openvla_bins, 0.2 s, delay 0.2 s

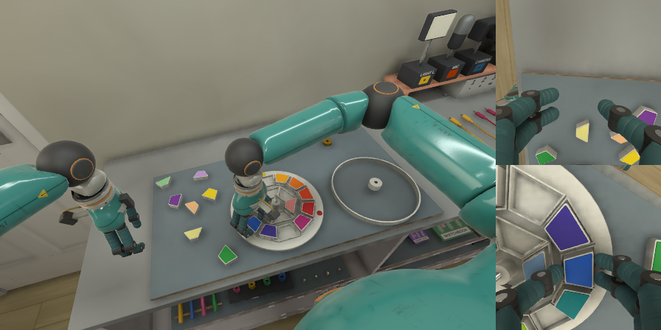R 16 145 607, 9 68 73, -70 56 -44, 32, tips 0 -24 146, 12 25 147, -12 24 147. L -253 157 533, 9 68 73, -26 -69 67, 42, tips 0 30 146, 12 -29 147, -12 -28 146. Base. Camera 591, -9 -67 -73

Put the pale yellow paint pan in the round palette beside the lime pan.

128 126 126 128 128 128 67 128 128 128 128 128 128 128 128 128 130 129 130 128 128 128 71 128 126 128 128 129 128 128 129 128 128 128 128
